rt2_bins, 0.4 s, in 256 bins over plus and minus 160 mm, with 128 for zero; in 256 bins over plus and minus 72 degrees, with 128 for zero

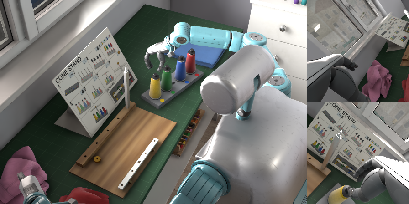R 636 -314 926, 0 7 -100, 100 9 1, 28, tips 15 26 124, 23 69 125, 7 69 125. L 515 459 997, 34 -14 -93, -88 31 -36, 96, tips 15 12 123, 21 -106 124, 4 -106 125. Base. Camera -173 812 2034, 43 -59 -69, -81 -59 0

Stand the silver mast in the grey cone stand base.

0 148 176 174 153 131 130 210 129 135 127 128 126 127 128 126 127 128 128 128 128 128 128 0 128 128 128 128 128 128 128 128 128 128 128 128
